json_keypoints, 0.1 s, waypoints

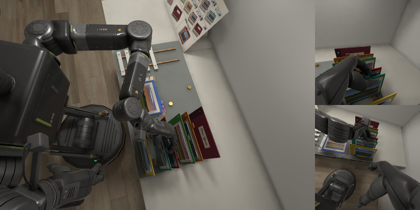R 251 -190 1104, -43 22 -88, 90 -1 -44, 96, tips 15 -12 123, 23 106 124, 6 106 125, -10 40 66, -22 39 60. L 512 -113 978, 22 -63 -74, -94 -34 0, 13, tips 15 -33 125, 24 -61 125, 6 -61 125, -10 -40 66, -21 -39 60. Base. Camera 426 -155 1592, 6 33 -94, 99 8 9
{"right": {"points": [302.5, -216.7, 1209.2, 199.4, -189.4, 1129.3, 303.6, -190.9, 1078.4], "thumb": [15.1, -12.3, 123.0], "index": [23.3, 105.6, 124.3], "middle": [5.9, 106.3, 125.3], "ring": [-9.8, 40.4, 66.0], "little": [-21.5, 38.6, 60.1]}, "left": {"points": [485.2, -38.0, 1067.8, 496.6, -119.0, 978.4, 527.8, -107.8, 978.3], "thumb": [15.0, -32.5, 124.6], "index": [23.8, -60.7, 125.4], "middle": [6.4, -60.6, 125.3], "ring": [-9.9, -40.0, 66.4], "little": [-20.8, -39.0, 59.7]}, "base": [0.0, 0.0, 0.000]}

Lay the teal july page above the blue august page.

{"right": {"points": [302.6, -217.2, 1209.0, 199.5, -190.0, 1129.1, 303.7, -191.6, 1078.2], "thumb": [14.9, -12.0, 123.1], "middle": [5.4, 106.3, 125.3], "ring": [-9.9, 40.4, 66.5], "little": [-21.4, 39.1, 61.3]}, "left": {"points": [486.4, -35.4, 1065.7, 493.4, -117.9, 977.4, 524.2, -106.8, 975.5], "thumb": [14.9, -32.6, 124.6], "index": [23.6, -60.2, 125.1], "middle": [6.2, -60.0, 124.8], "ring": [-10.0, -40.2, 65.7], "little": [-20.9, -39.0, 59.1]}, "base": [0.5, -0.4, 0.001]}
